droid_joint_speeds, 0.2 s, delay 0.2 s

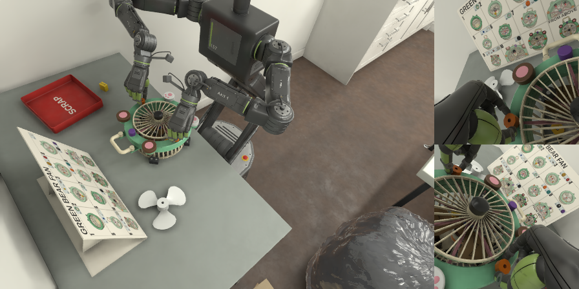R joints 100 41 -99 116 65 -62 57, 475 -81 134, -1 -1 -100, 90 44 -1, 9, tips 17 29 124, 15 64 126, 6 43 70, -9 40 62, -20 39 56. L joints 86 39 -82 114 52 -96 89, 503 146 136, 1 -1 -100, -95 -31 0, 9, tips 13 -31 124, 15 -66 125, 7 -44 68, -9 -40 61, -21 -40 55. Torso joints 360. Base. Camera 955 625 962, -51 -33 -79, -67 74 12

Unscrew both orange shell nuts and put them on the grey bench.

[0.06, -0.55, -0.03, -0.07, -0.17, -1.21, 1.89, 0.84, 0.001, -0.006, 0.000, 0.000, 0.000, 0.000, 0.000, 0.000, 0.000, 0.000, 0.000, 0.000, 0.000, 0.000, 0.000, -0.09, 0.49, 0.11, -0.01, 0.49, 1.23, -1.89, 0.88, 0.000, 0.000, 0.000, 0.000, 0.005, 0.000, 0.000, 0.000, 0.000, 0.000, 0.000, 0.000, 0.000, 0.000, 0.000, 0.002, 0.000, 0.000, 0.00]
